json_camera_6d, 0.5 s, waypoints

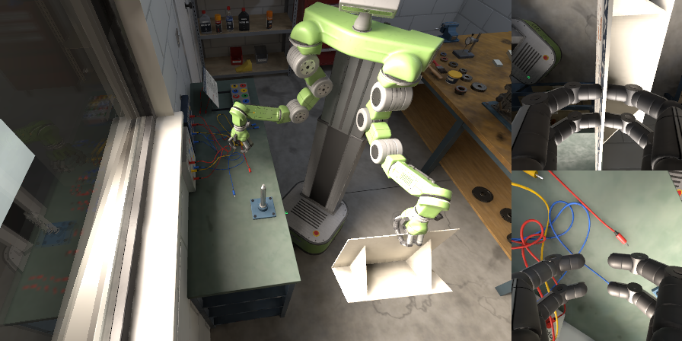R -81 -117 1508, -2 65 76, 86 40 -32, 23, tips 19 -19 131, 18 19 130, -18 20 131, -18 -19 131. L 551 245 1043, 1 63 77, 10 77 -63, 0, tips 18 13 129, 18 -2 128, -18 -2 129, -18 13 129. Base. Camera 1250, -1 -63 -78
{"right": {"position": [-0.081, -0.117, 1.508], "rotation": [0.516, -0.645, 0.563, 0.856, 0.402, -0.324], "gripper": 0.023, "thumb": [0.019, -0.019, 0.131], "index": [0.018, 0.019, 0.130], "middle": [-0.018, 0.020, 0.131], "ring": [-0.018, -0.019, 0.131]}, "left": {"position": [0.551, 0.245, 1.043], "rotation": [0.995, -0.082, 0.055, 0.098, 0.770, -0.631], "gripper": 0.000, "thumb": [0.018, 0.013, 0.129], "index": [0.018, -0.002, 0.128], "middle": [-0.018, -0.002, 0.129], "ring": [-0.018, 0.013, 0.129]}, "base": [0.000, 0.000, 0.000]}

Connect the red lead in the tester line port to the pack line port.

{"right": {"position": [-0.028, -0.060, 1.523], "rotation": [0.296, -0.743, 0.601, 0.955, 0.226, -0.191], "gripper": 0.023, "thumb": [0.019, -0.020, 0.131], "index": [0.018, 0.019, 0.131], "middle": [-0.018, 0.020, 0.131], "ring": [-0.018, -0.019, 0.131]}, "left": {"position": [0.551, 0.244, 1.042], "rotation": [0.995, -0.081, 0.055, 0.098, 0.767, -0.634], "gripper": 0.000, "thumb": [0.018, 0.002, 0.122], "index": [0.018, 0.014, 0.115], "middle": [-0.018, 0.015, 0.114], "ring": [-0.018, -0.005, 0.118]}, "base": [0.000, 0.000, 0.000]}
